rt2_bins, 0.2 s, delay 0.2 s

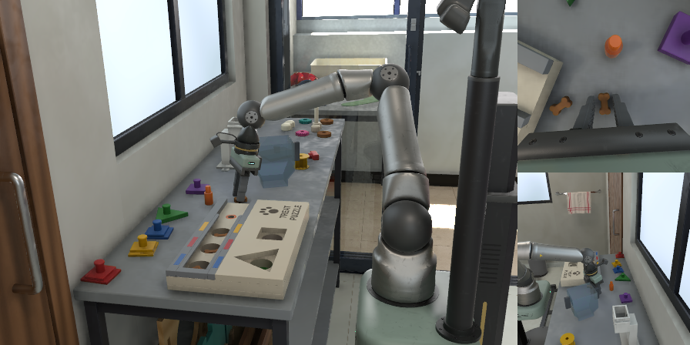R 477 -174 22, 18 11 -98, 52 -85 0, 28. Camera 107 1162 569, 21 -92 -33, -98 -21 -3

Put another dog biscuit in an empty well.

0 128 128 128 128 128 128 218
